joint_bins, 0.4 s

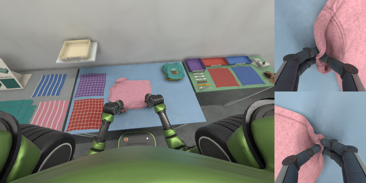R joints -15 -15 112 9 -59 166, 412 -119 779, -2 -1 -100, -89 -45 2, 0, tips 0 -7 142, 12 9 144, -12 10 145. L joints -14 -23 118 10 -57 165, 364 133 782, -2 1 -100, 89 -46 -2, 0, tips 0 7 142, 12 -9 145, -12 -9 145. Torso joints 631. Base. Camera 96 -3 1619, 48 -2 -88, -4 -100 0

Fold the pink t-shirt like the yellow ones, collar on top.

129 130 133 128 122 128 0 128 128 128 128 128 128 128 128 128 130 132 134 129 118 128 0 128 128 128 128 128 128 128 128 128 128 128 128 128
